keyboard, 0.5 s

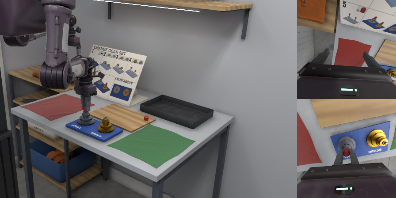R -266 582 1379, 0 100 0, 73 0 -69, 21. L -422 444 1768, 0 100 0, 88 0 -48, 110. Base. Camera 674, 2 36 93, 100 -5 0

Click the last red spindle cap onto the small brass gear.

R> z23
